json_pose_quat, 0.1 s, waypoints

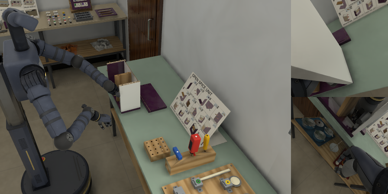R 413 -186 817, 2 -2 -100, 97 25 1, 8, tips 15 31 124, 15 63 125, 6 44 74, -10 41 66, -22 39 60. L 596 -125 878, 1 -19 -98, -100 -9 0, 2, tips 17 -30 106, 20 -50 107, 6 -43 73, -10 -40 65, -22 -39 59. Base. Camera 164 -1445 2086, 31 72 -63, 92 -39 1
{"right": {"position": [0.413, -0.186, 0.817], "rotation": [0.013, 0.612, 0.791, -0.002], "gripper": 0.008, "thumb": [0.015, 0.031, 0.124], "index": [0.015, 0.063, 0.125], "middle": [0.006, 0.044, 0.074], "ring": [-0.010, 0.041, 0.066], "little": [-0.022, 0.039, 0.060]}, "left": {"position": [0.596, -0.125, 0.878], "rotation": [0.065, 0.736, -0.671, 0.069], "gripper": 0.002, "thumb": [0.017, -0.030, 0.106], "index": [0.020, -0.050, 0.107], "middle": [0.006, -0.043, 0.073], "ring": [-0.010, -0.040, 0.065], "little": [-0.022, -0.039, 0.059]}, "base": [0.000, 0.000, 0.000]}

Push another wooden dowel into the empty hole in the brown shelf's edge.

{"right": {"position": [0.413, -0.185, 0.816], "thumb": [0.015, 0.031, 0.125], "index": [0.015, 0.062, 0.126], "ring": [-0.010, 0.041, 0.065], "little": [-0.021, 0.039, 0.060]}, "left": {"position": [0.596, -0.125, 0.882], "rotation": [0.062, 0.735, -0.672, 0.065], "gripper": 0.000, "thumb": [0.018, -0.036, 0.106], "middle": [0.006, -0.044, 0.074], "ring": [-0.010, -0.040, 0.066], "little": [-0.021, -0.040, 0.060]}}
